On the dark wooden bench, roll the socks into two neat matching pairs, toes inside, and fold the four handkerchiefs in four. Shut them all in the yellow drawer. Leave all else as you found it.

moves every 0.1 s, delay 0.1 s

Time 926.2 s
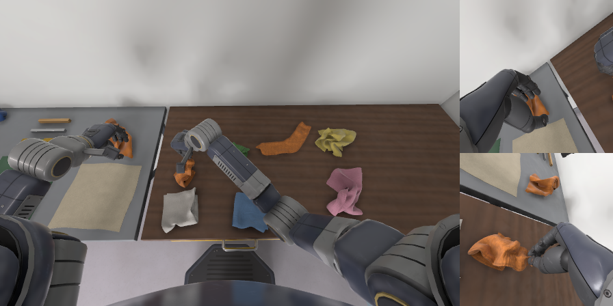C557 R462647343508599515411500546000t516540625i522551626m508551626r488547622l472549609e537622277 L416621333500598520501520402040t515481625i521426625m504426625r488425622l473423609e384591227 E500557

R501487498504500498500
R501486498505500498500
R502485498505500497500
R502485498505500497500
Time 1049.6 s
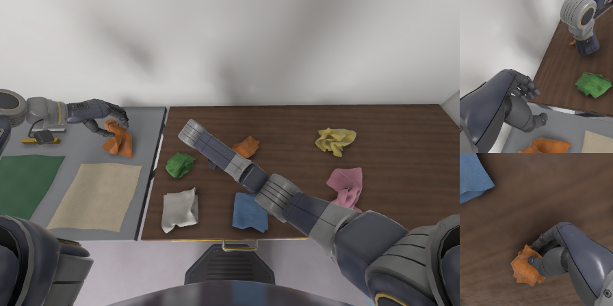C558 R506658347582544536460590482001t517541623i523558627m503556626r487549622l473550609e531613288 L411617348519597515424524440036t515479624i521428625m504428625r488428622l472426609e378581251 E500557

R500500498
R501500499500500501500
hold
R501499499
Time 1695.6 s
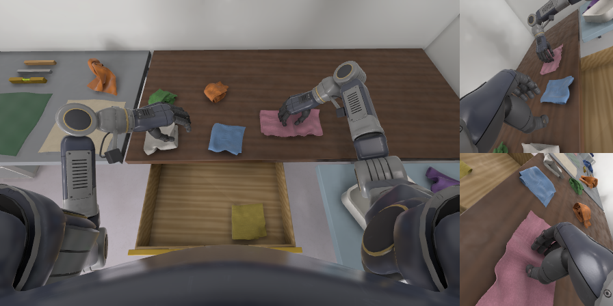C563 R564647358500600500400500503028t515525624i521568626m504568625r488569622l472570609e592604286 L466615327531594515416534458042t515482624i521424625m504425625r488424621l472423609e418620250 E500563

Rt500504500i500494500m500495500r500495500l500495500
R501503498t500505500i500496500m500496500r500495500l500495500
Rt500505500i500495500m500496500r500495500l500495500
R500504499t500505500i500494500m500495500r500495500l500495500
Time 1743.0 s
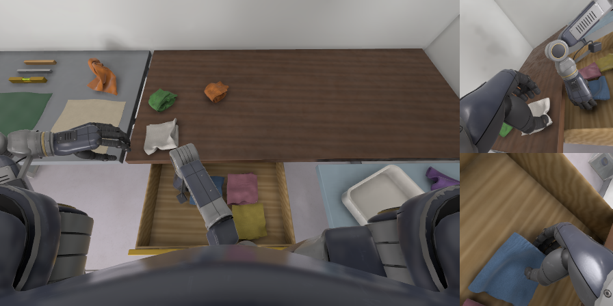C563 R471674303545589500411545501040t515519625i521574625m504574625r487575622l472576609e508610240 L424617313541590515416544468042t515482624i521424625m504425625r488424621l472423609e410615239 E500563

hold
R500499499
R500499499
R500499499500500501500
hold
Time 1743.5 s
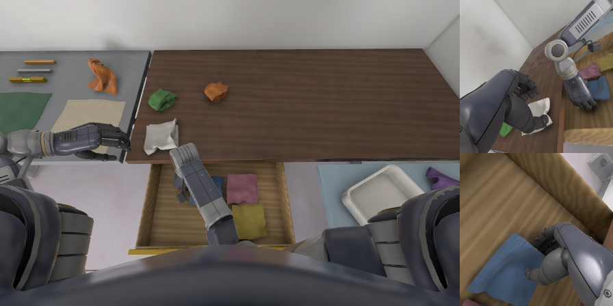C563 R470673303544590499410544501040t515519625i521574625m504574625r487575622l472577609e508610239 L424617313541590515416544468042t515482624i521424625m504425625r488424621l472423609e410615239 E500563

R501499499
hold
R500499499
hold
hold
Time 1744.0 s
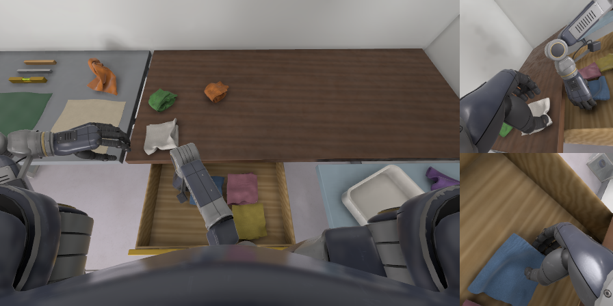C563 R470673303544590499410544501040t515519625i521574625m504574625r487575622l472577609e508610239 L424617313541590515416544468042t515482624i521424625m504425625r488424621l472423609e410615239 E500563

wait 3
R497496499500500501500
R493492499500500502500
R492491499500500502500
R493490499501500502500
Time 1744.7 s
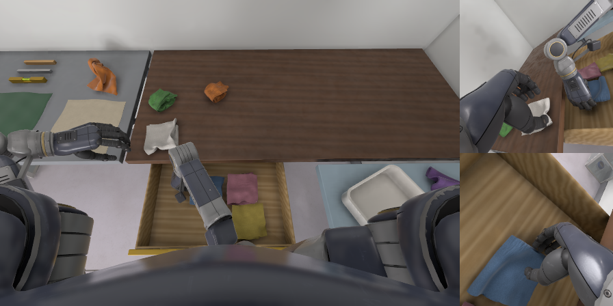C563 R468671303542591499409542501040t515519625i521574625m504574625r487575622l472577609e507609239 L424617313541590515416544468042t515482624i521424625m504425625r488424621l472423609e410615239 E500563

R497489499501500503500
R500487499500500504500
R502485499500500504500
R502483499500500504500
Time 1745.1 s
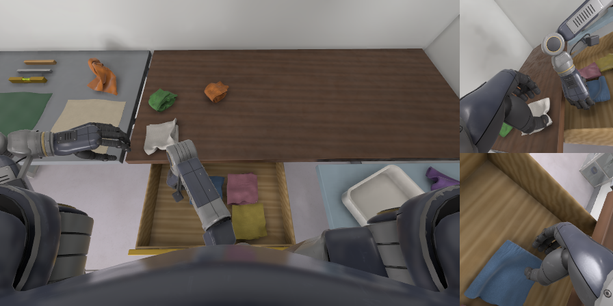C563 R466666303538593500407538501040t515519625i521574625m504574625r487575622l472577609e506609238 L425617313541590515416544468042t515482624i521424625m504425625r488424621l472423609e410615239 E500563

R503480499500500505500
R504477498500500505500
R504475498500500506500
R504475499500500506500
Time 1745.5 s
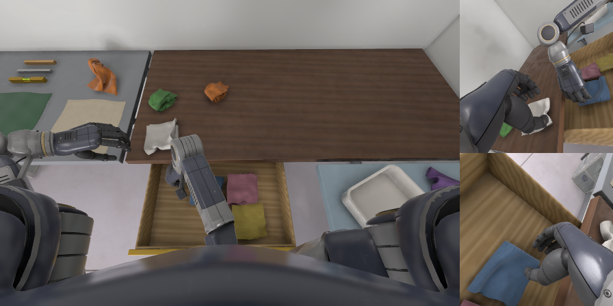C563 R467657302531595500405531501040t515519625i521574625m504574625r487575622l472577609e506608235 L425617313541590515416544468042t515482624i521424625m504425625r488424621l472423609e410615239 E500563

R506475499500500507500
R509476500500501507500
R513476501500502508500
R517475501500502509500
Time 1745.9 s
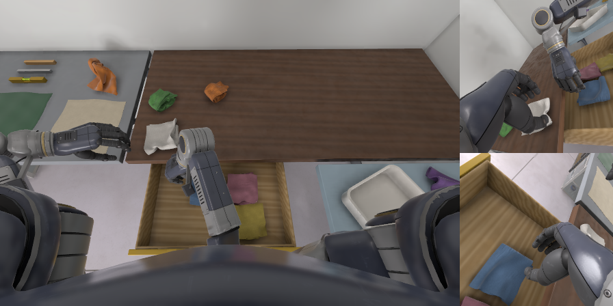C563 R470646302520598501402520502040t515519625i521574625m504574625r487575622l472577609e505607234 L424617313541590515416544468042t515482624i521424625m504425625r488424621l472423609e410615239 E500563

R522476502500502509500
R526477504500502509500
R529478505500502509500
R530479505500501509500
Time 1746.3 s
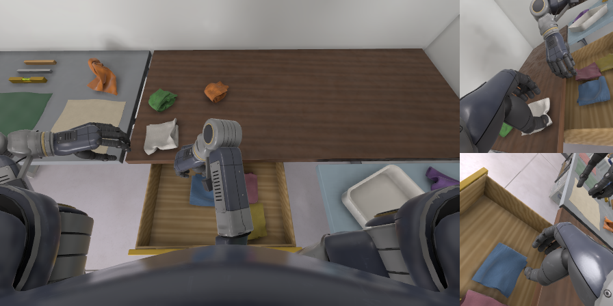C563 R479636304506600501400506505040t515519625i521574625m504574625r487575622l472577609e506607235 L424617313541590515416544468042t515482624i521424625m504425625r488424621l472423609e410615239 E500563

R529481506500501509500
R528484506500502509500
R526486506500503509500
R524488507500503509500
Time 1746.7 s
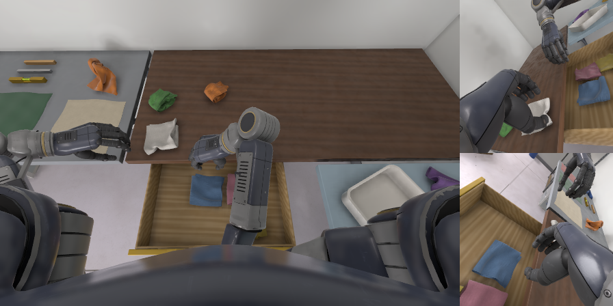C563 R491628307491600502401491508040t515519625i521574625m504574625r487575622l472577609e504607241 L424617313541590515416544468042t515482624i521424625m504425625r488424621l472423609e410615239 E500563

R522490510501504508500e503503518
R521491511501504508500e525521517
R520492510501504508500e533526516
R519494510500503507500e528521514
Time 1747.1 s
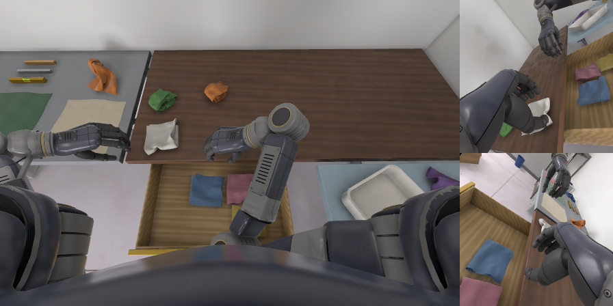C563 R500623311479598504403479513040t515519625i521574625m504574625r487575622l472577609e512614248 L424617313541590515416544468042t515482624i521424625m504425625r488424621l472423609e410615239 E500563

R516495510501503506500e521513512
R513497509501503505500e512507508
R507499505501502504500
R503500501
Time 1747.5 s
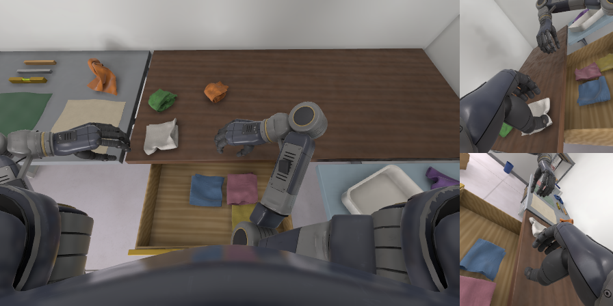C563 R505621315471595506406470517040t515519625i521574625m504574625r487575622l472577609e518617252 L424617312541590515416544468042t515482624i521424625m504425625r488424621l472423609e410615239 E500563

hold
hold
L502500499501498500500t500495500i500505500m500505500r500505500l500506500
L503501499501495500500
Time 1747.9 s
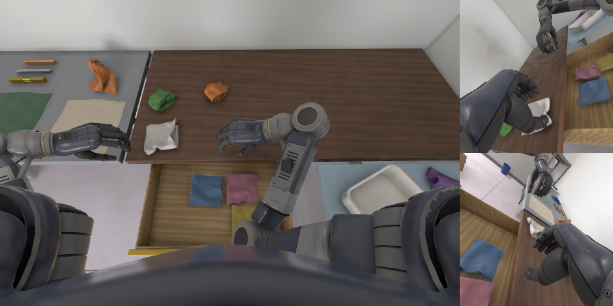C563 R505622316470595507406469517040t515519625i521574625m504574625r487575622l472577609e518617252 L424617313541590515416544468042t515482624i521425625m504425625r488424621l472423609e411615238 E500563

L504501498501494499500t500495500i500505500m500505500r500505500l500506500
L504501498501493499500t500496500i500504500m500504500r500504500
L504502498501492499500t500497499i500502500m500501500
L503502499501492499500t501484496i499508498m500504499
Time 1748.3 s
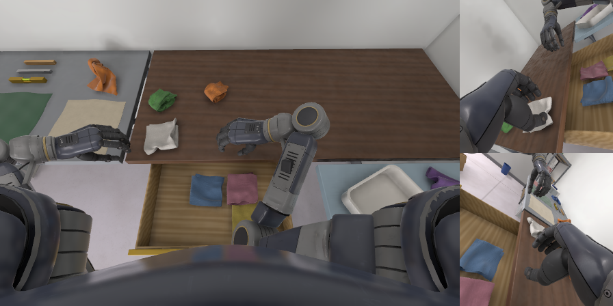C563 R505621315470595507406469517040t515519625i521574625m504574625r487575622l472577609e518617252 L425618312540589521420545460029t515476624i521431625m504431625r488431621l472430609e417619236 E500563

L504502499501491499500t500496499i500502499m500501500
L505503498501489498500t501488497i500507498m500504499e531513503
L506504498502488498500t499507502i500497501m500499501e542516511
R501499499 L506504498502487498500e546514515
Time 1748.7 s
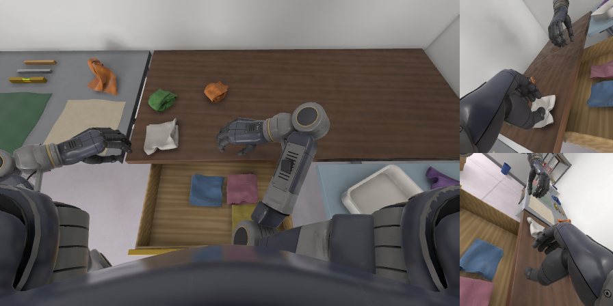C563 R505622315470595507406469517040t515519625i521574625m504574625r487575622l472577609e518617252 L427619312539588528428548449014t516465622i521437624m504434624r488432621l472430609e431625238 E500563

L506505498502486498500e548510516
L506506498502485498500e550506517
L507507498502484498500
L508507498501484499500
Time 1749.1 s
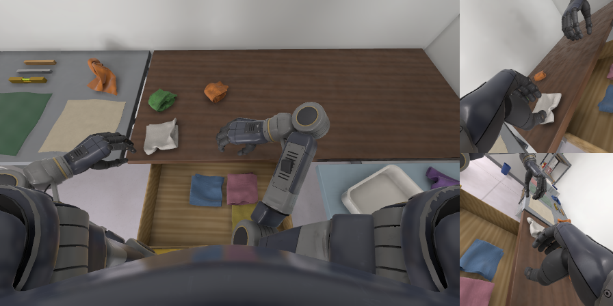C563 R505621315470595507406469517040t515519625i521574625m504574625r487575622l472577609e518617252 L429622312534585540443552437025t515473624i521433625m504433626r488432621l472430609e454627245 E500563

L508507498501484499500
L508508498502484499500e549490512
L508509499503484500500e547486507
L508509498502485500500e544483504
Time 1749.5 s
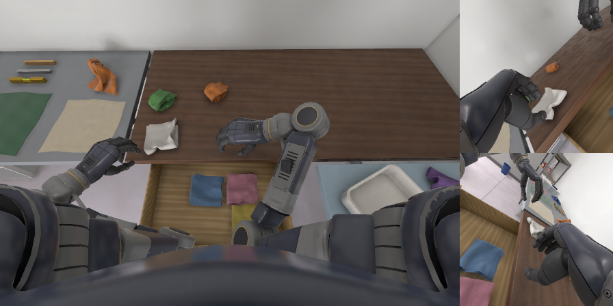C563 R505621316470595507406469517040t515519625i521574625m504574625r487575622l472577609e518617252 L432626312525583549462555426026t515474624i521433625m504433626r488432621l472430609e476623250 E500563

L507508498501486500500e540482501
L507508498501487500500e536482498
L505506499501490500500e526485499
L502502499501495500500
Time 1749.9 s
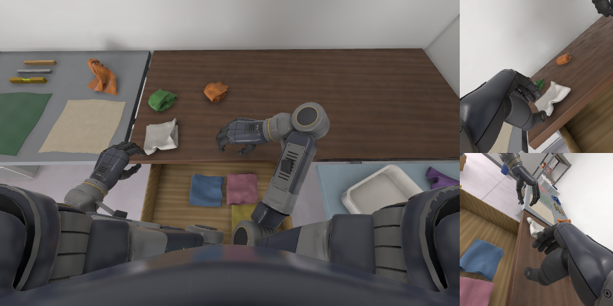C563 R505621315470595507406469517040t515519625i521574625m504574625r487575622l472577609e518617252 L434630312514582555478557421026t515474624i521433625m504433626r488432621l472430609e491616250 E500563

hold
hold
hold
hold
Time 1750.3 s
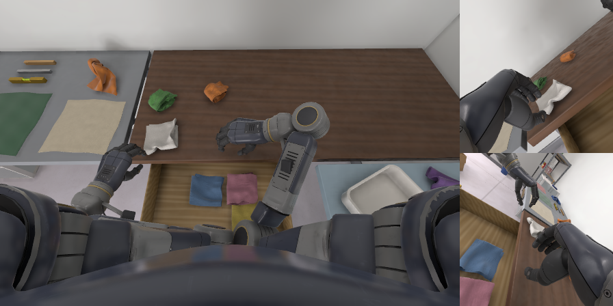C563 R505621316470595507406469517040t515519625i521574625m504574625r487575622l472577609e518617252 L434630312512582556480557421026t515474624i521433625m504433626r488432621l472430609e492615250 E500563

hold
R500501498499500500500
R497503497498500501500e504502496
R494506495496500503500e509505493
R492509493494500505500e513508490
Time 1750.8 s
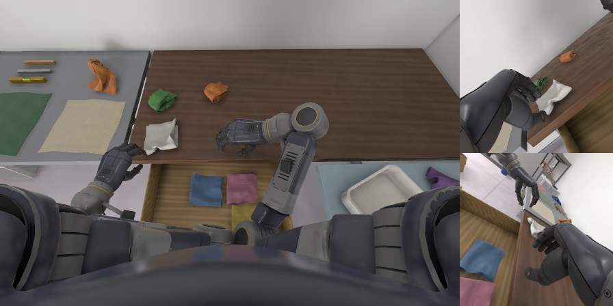C563 R504622315469595505407469518040t515519625i521574625m504574625r487575622l472577609e520618250 L434630312513582556480557421026t515474624i521433625m504433626r488432621l472430609e492615250 E500563

R490511491492500506500e517510488 L501500499
R490513489489501508500e523511486
R490514487486502509500e528512485
R492513487484503510500e534511486
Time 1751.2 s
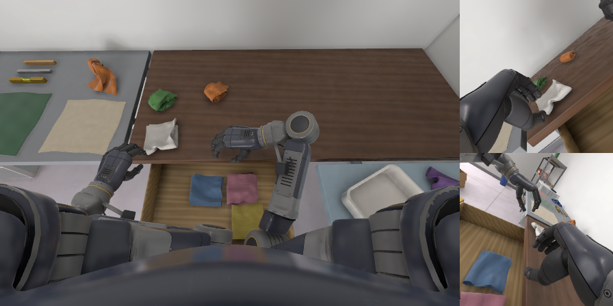C563 R499628310459591491411462524040t515519625i521574625m504574625r487575622l472577609e529623244 L434630312513582556480557421026t515474624i521433625m504433626r488432621l472430609e492615250 E500563

R498513490485503509500e539510488
R510512494490504504500e543509492
R519510499494504500500e546507496
R522506503497504498500e549504501
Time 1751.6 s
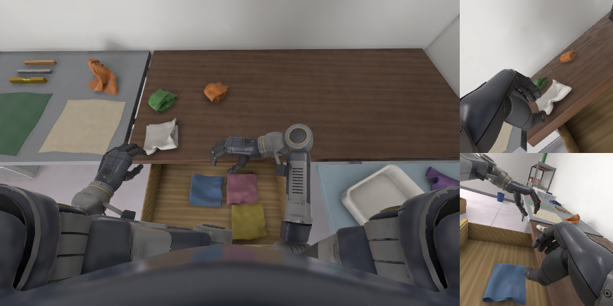C563 R500633307450584477416459536040t515519625i521574625m504574625r487575622l472577609e548627240 L434630312513582556480557421026t515474624i521433625m504433626r488432621l472430609e492615250 E500563

R523501508500503497500
R524496511505502495500
R525492514507502494500
R521486516509501495500e542491516
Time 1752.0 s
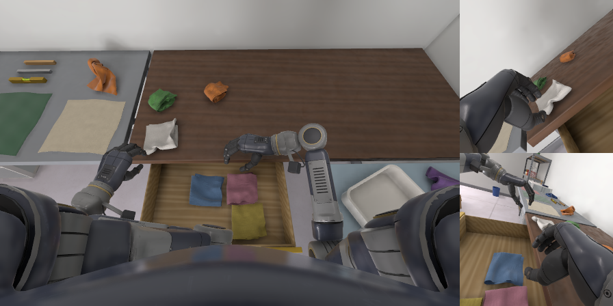C563 R511633311454587481415464539040t515519625i521574625m504574625r487575622l472577609e570626244 L434630312513582556480557421026t515474624i521433625m504433626r488432621l472430609e492615250 E500563

R516481517510500495500e544487521
R512477517510499496500e539485523
R508474516510499498500e533484524
R504473514509498499500e529483523
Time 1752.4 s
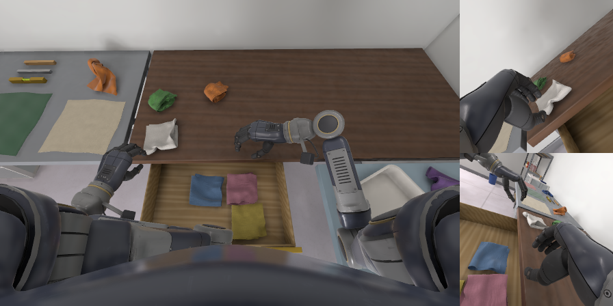C563 R513625319461592493412464531040t515519625i521574625m504574625r487575622l472577609e583621255 L429631311511582556481557420026t515474624i521433625m504433626r488432621l472430609e488616250 E500563

R500474512509498499500e524483523
R498475510508498499500e519484521
R497477507507498500500e514486518
R496481505506498500500e511488515
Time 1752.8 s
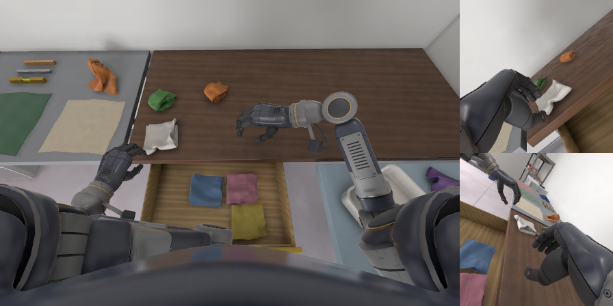C563 R513614325462593504410462524040t515519625i521574625m504574625r487575622l472577609e592614265 L429631311511582556481557420026t515474624i521433625m504433626r488432621l472430609e488616250 E500563

R496486503504498500500e508490512
R497490501503499500500
R499495500
hold
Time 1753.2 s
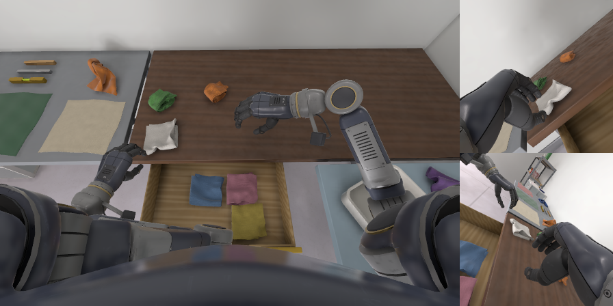C563 R512609327462592508410461520040t515519625i521574625m504574625r487575622l472577609e595611268 L429631311511582556481557420026t515474624i521433625m504433626r488432621l472430609e488616250 E500563

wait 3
R499500499
hold
hold
R499499499 L500502501501499500500t500504500i500496500m500497500r500497500l500497500
L501504503501497500500m500496500r500496500l500496500e506496494
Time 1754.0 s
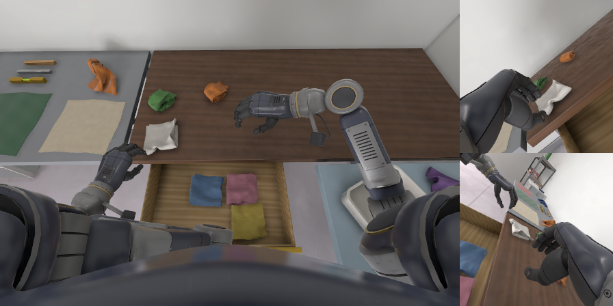C563 R511609327462592508410461520040t515519625i521574625m504574625r487575622l472577609e595611268 L429632311511582557482558420027t515474624i521432625m504432626r488431621l472429609e488616250 E500563

L502505504501496499500e509494492
L503506505501495499500e511492493
L504508507502494500500e513490491
L504509508502493500500e514489489
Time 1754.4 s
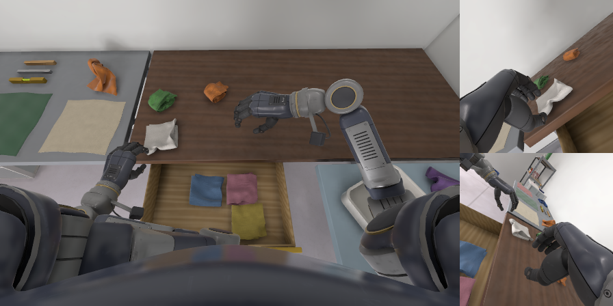C563 R511609327462592508410461520040t515519625i521574625m504574625r487575622l472577609e595611268 L430634314507580559488560421033t514477624i521429625m504429626r488428621l472426609e493612246 E500563

L504510508502492500500e515487492
L505511509503492500500e515487492
L505511510503492499500e512488490
L505510509502492499500e511488493
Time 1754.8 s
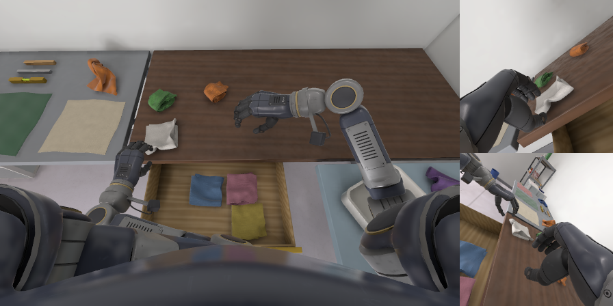C563 R511608327462592508410461520040t515519625i521574625m504574625r487575622l472577609e595611268 L432639319501578562498562422033t514477624i521429625m504429626r488428621l472426609e499607242 E500563

L503508507502493500500
L503507505502495500500
L502505504501496500500
L501504504501497500500
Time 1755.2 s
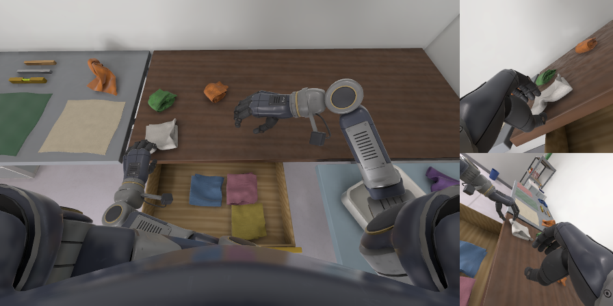C563 R511609327462592508410461520040t515519625i521574625m504574625r487575622l472577609e594611268 L433642322496577564505564423033t514477624i521429625m504429626r488428621l472426609e502603242 E500563

L501502502501498500500
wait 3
L499500499
hold
L497500499
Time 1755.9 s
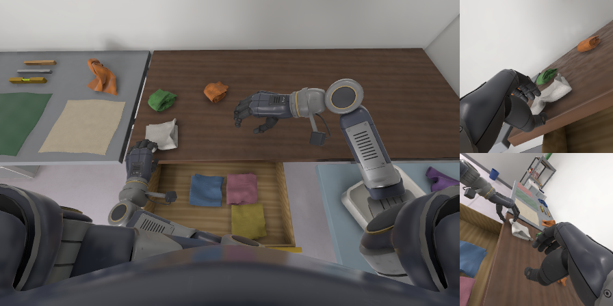C563 R511608327462592508410461520040t515519625i521574625m504574625r487575622l472577609e594611268 L434643322494576564507565424033t514477624i521429625m504429626r488428621l472426609e503602243 E500563

hold
hold
hold
hold
L500500501
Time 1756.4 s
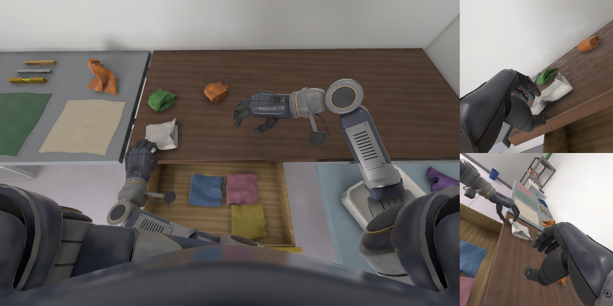C563 R511609327462592508410461520040t515519625i521574625m504574625r487575622l472577609e594611268 L433643322494576564507565424033t514477624i521429625m504429626r488428621l472426609e503603243 E500563

L500501502
L499501502
L499500502
L499500503
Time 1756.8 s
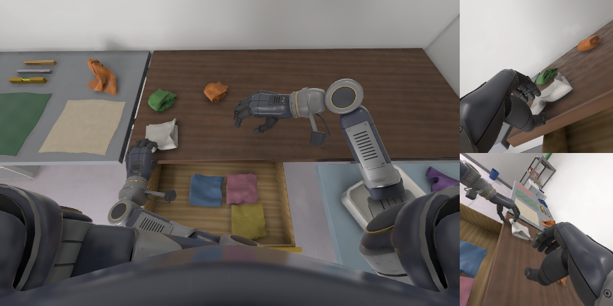C563 R511609327462592508410461520040t515519625i521574625m504574625r487575622l472577609e594611268 L433643324494576564506565424033t514477624i521429625m504429626r488428621l472426609e502603243 E500563

L500501504
L500501504
L499500504
L499500504
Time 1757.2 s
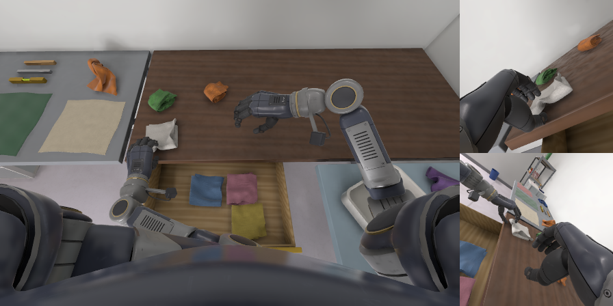C563 R511609327462592508410461520040t515519625i521574625m504574625r487575622l472577609e594611268 L433644326494576564507565424033t514477624i521429625m504429626r488428621l472426609e501604243 E500563

L499501505
L499501505
L500500505
L500500504e497503494
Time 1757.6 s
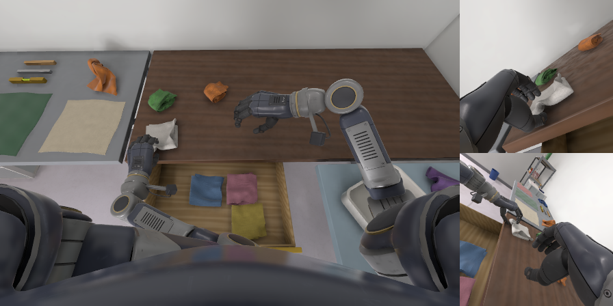C563 R511608327462592508410461520040t515519625i521574625m504574625r487575622l472577609e594611268 L433644328494576564506565424033t514477624i521429625m504429626r488428621l472426609e501605243 E500563

L499500504t501501500e495505492
L499500505e496504494
L499500505e497503498
R499500499 L499500505
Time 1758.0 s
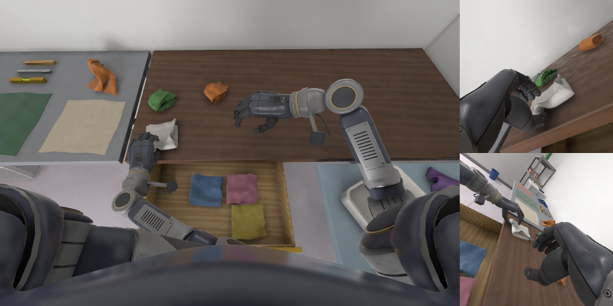C563 R511608327462592508410461520040t515519625i521574625m504574625r487575622l472577609e594611268 L433644331494576564506565424033t515477624i521429625m504429626r488428621l472426609e499607241 E500563

L499500505t500501501
L499500505
L499500504
L498501503
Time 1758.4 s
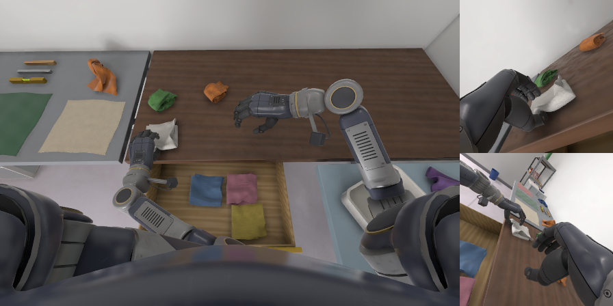C563 R511609327462592508410461520040t515519625i521574625m504574625r487575622l472577609e594611268 L433644333494576564507565424033t515477625i521429625m504429626r488428621l472426609e498608241 E500563

L498501503
L499500503500499500500
L500500498500500500500t499503500
hold
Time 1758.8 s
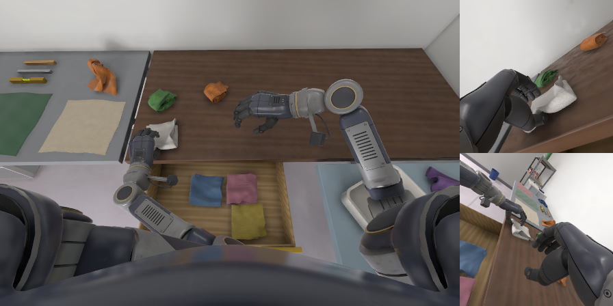C563 R511609327462592508410461520040t515519625i521574625m504574625r487575622l472577609e594611268 L433644334494577564507564424032t515476625i521429625m504429626r488428621l472426609e497608241 E500563

hold
L499500499t499504500
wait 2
L499500500500499500500
L499500501
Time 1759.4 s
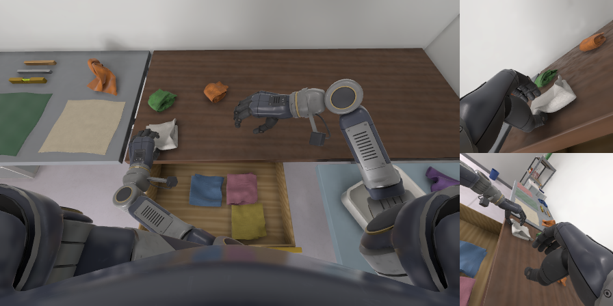C563 R511609327462592508410461520040t515519625i521574625m504574625r487575622l472577609e594611268 L433644333494576564507564424033t515477624i521429625m504429626r488428621l472426609e497608241 E500563

L499500502
L498500503
L498500503
L499500503
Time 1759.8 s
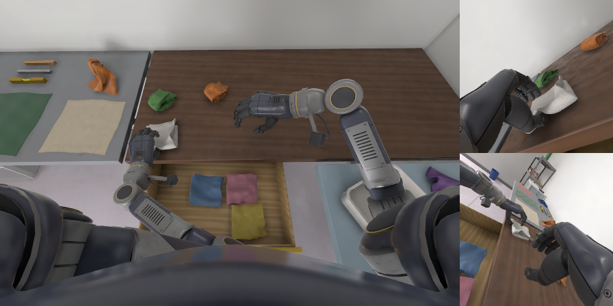C563 R511609327462592508410461520040t515519625i521574625m504574625r487575622l472577609e594611268 L432644335494577564507564424034t515478624i521429625m504429626r488428621l472426609e497609242 E500563

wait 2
Lt500502501
hold
Lt501497500i500503500m500505499r500504500l500505500
Lt501494500i500504500m500506500
Li500504500r500504500l500505500
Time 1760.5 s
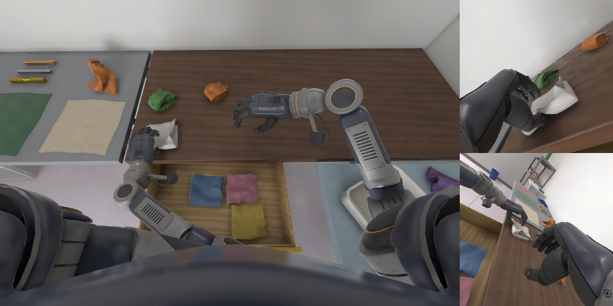C563 R511609327462592508410461520040t515519625i521574625m504574625r487575622l472577609e594611268 L432644335494577564507564424031t515477625i521431625m504431625r488430621l472429609e497609242 E500563

Lt500495500i500504500m500505500r500504500l500505500
Lt500495500i500504500m500505500r500504500l500505500
Lt500495500i500504500m500505500r500504500l500505500
Lt500495500i500504500m500505500r500504500l500505500
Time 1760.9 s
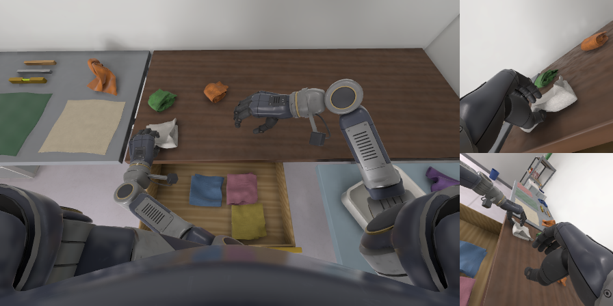C563 R511609327462592508410461520040t515519625i521574625m504574625r487575622l472577609e594611268 L432644335494576564507564424018t515470625i521436625m504438625r488435621l472435609e497609242 E500563

Lt500495500i500504500m500505500r500504500l500505500
Lt500495500i500504500m500505500r500504500l500505500
Lt500495500i500504500m500505500r500504500l500505500
Lt500495500i500505500m500506500r500504500l500505500
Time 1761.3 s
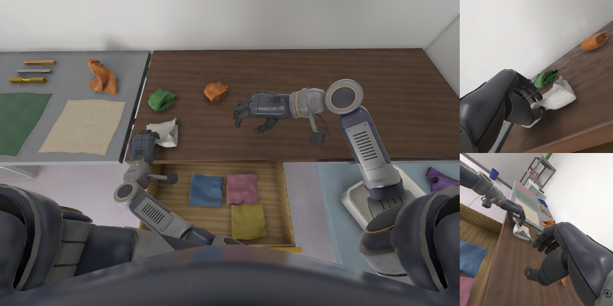C563 R511609327462592508410461520040t515519625i521574625m504574625r487575622l472577609e594611268 L432644335494576564507564424007t515464625i521441625m504444626r488440621l472441609e497609242 E500563

Lt499495500i500505500m500506500r500504500l500505500
Lt499494500i500505500m500506500r500505500l500505500
Lt500492499i500506500m500505499r500505500l500505500
Lt500493499i500507499r500505500l500504500
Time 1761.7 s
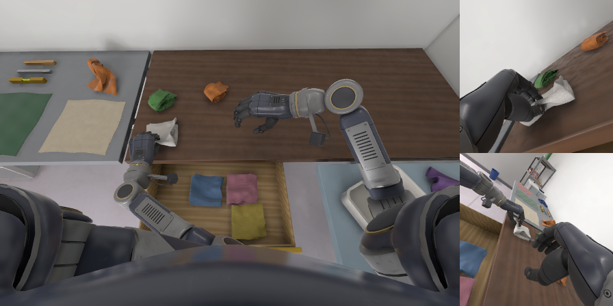C563 R511609327462592508410461520040t515519625i521574625m504574625r487575622l472577609e594611268 L432644335494576564507564424000t515462626i521444626m504449627r488446621l472448609e497609242 E500563

Lt500496498i500509497r500505500
Lt501488496m501505497r500505500
Lt501481494i499509497m501507497
Lt502475491i498512495m501508496
